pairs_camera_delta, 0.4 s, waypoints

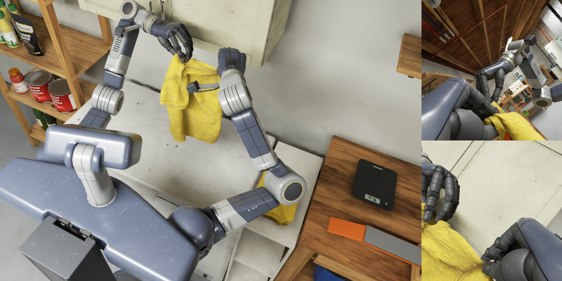R 36 -216 979, -5 -2 100, 3 -100 -2, 0, tips 14 42 125, 22 51 126, 2 48 125, -13 47 121, -27 49 109. L -84 -254 1015, 54 81 24, -55 13 82, 0, tips 14 -39 124, 23 -51 126, 3 -53 127, -12 -48 122, -28 -49 109. Base. Camera 1211, 5 -63 -77

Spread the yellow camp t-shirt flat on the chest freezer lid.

R: position x=+0 y=+1 z=+0 rotation rx=+0.0 ry=-0.1 rz=+0.0 thumb thumb_x=+5 thumb_y=+33 thumb_z=-17 index index_x=-3 index_y=-21 index_z=-10 middle middle_x=+3 middle_y=-9 middle_z=-5 ring ring_x=+0 ring_y=+1 ring_z=+1 little little_x=+0 little_y=+0 little_z=+0 | L: position x=+0 y=+0 z=+0 rotation rx=+0.0 ry=+0.0 rz=+0.1 thumb thumb_x=+5 thumb_y=-32 thumb_z=-15 index index_x=-5 index_y=+20 index_z=-9 middle middle_x=+2 middle_y=+11 middle_z=-6 ring ring_x=+0 ring_y=+0 ring_z=+0 little little_x=+0 little_y=-1 little_z=+0 | base forward=+0 left=+0 turn_left=+0.0
